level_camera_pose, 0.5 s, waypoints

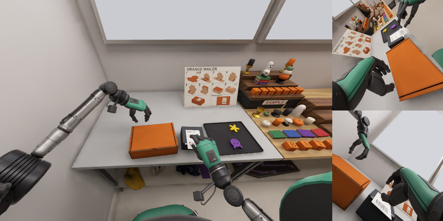R 124 448 273, -22 60 77, -24 -80 55, 17, tips 15 24 124, 15 69 125, 6 43 74, -10 40 66, -22 39 60. L -129 436 396, -1 100 0, -97 -1 -23, 34, tips 15 -23 124, 21 -71 125, 4 -72 125, -13 -73 122, -28 -75 109. Base. Head -9 40. Camera 1382, 0 68 73, 100 -1 0
R531612318478560577476420555017t500500500i500500500m500500500r500500500l500500500 L468609349499600500403499477034t500500500i500500500m500500500r500500500l500500500 B500500500 E500500

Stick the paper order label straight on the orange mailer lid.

R536621310501549587498413549017t499500500 L463608350498600499401497487036t500501500i500499500m500499500
